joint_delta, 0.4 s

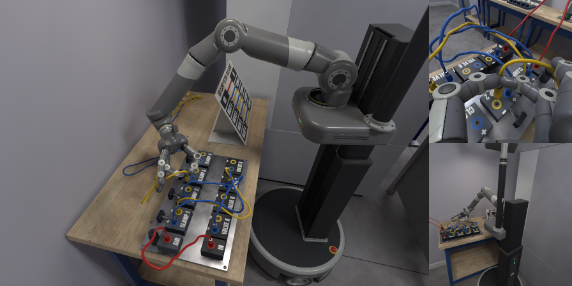R joints 5 67 14 75 -105 -100 156, 571 264 141, -49 79 -36, 84 54 6, 0, tips 0 -12 159, 30 94 176, 0 8 161, -30 103 173. Torso joints 867. Base. Camera 430 793 747, 6 -76 -65, -100 -6 -2

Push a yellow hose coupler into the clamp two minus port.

R486524497490498507488501t500511492i500495502m500483489r500502499 B500500500
